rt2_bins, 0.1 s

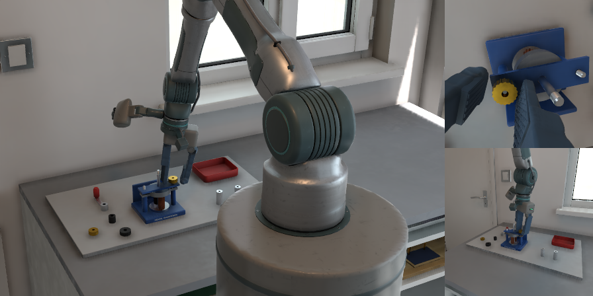R 616 12 105, 6 13 -99, 43 89 14, 32. Base. Camera -915 680 977, 80 -43 -43, -47 -88 1

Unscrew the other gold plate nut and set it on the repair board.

0 129 127 128 128 128 87 164 128 128 128
